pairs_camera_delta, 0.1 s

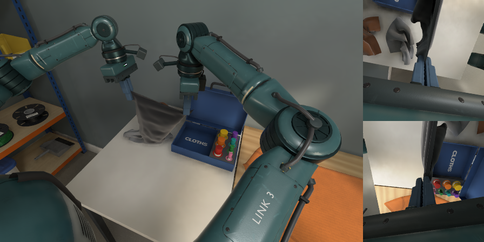R 15 -34 544, -5 77 64, 2 -64 77, 2. L -175 -85 601, 16 80 57, -36 59 -72, 2. Base. Camera 605, 5 -77 -64

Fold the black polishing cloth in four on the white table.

R: position x=+2 y=+2 z=+1 rotation rx=-0.3 ry=-1.1 rz=-1.6 grip=+2 | L: position x=-3 y=-3 z=+0 rotation rx=+0.2 ry=-0.4 rz=+0.7 grip=+2 | base forward=+0 left=+0 turn_left=+0.0
